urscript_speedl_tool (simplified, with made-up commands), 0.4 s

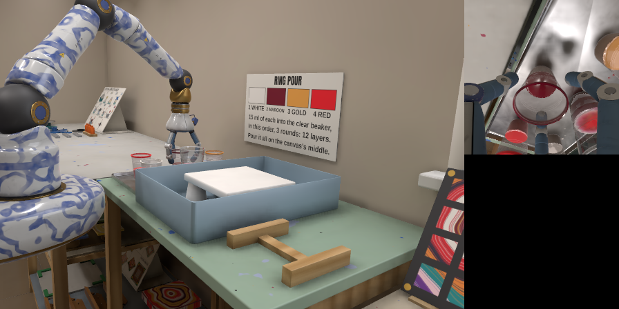R -167 234 1171, -1 100 -1, 57 0 -82, 71, tips 0 -43 147, 38 22 147, -38 22 146. Base. Camera 290, 1 18 98, 100 -4 0

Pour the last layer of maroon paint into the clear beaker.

speedl(in_tool([0.001, -0.001, 0.009, 0.02, -0.01, 0.02]), a=5)
rq_move(144)
set_thumb([0.000, 0.007, -0.001])
set_index([-0.007, -0.003, -0.001])
set_middle([0.007, -0.002, -0.001])
set_base([0.000, 0.000, 0.000])
